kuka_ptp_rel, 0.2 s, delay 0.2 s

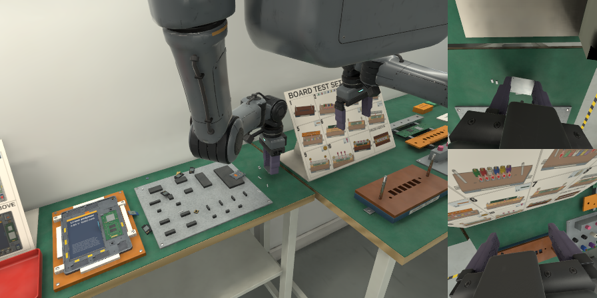R joints -35 10 8 135 3 -100 -1, 238 -351 175, 1 -20 -98, -4 -98 20, 94. L joints 12 -7 -48 71 -35 -83 -19, 328 -97 32, 0 0 -100, -98 20 0, 41. Torso joints 597. Base. Camera -362 405 587, 78 -38 -49, -46 -89 -6

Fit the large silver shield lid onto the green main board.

R: PTP_REL {A1 0.02, A2 -0.02, A3 0.05, A4 0.00, A5 0.01, A6 -0.01, A7 -0.06}
L: PTP_REL {A1 -3.61, A2 2.89, A3 4.71, A4 6.57, A5 -3.06, A6 -2.50, A7 -0.93}
L: GRIP(36.7)
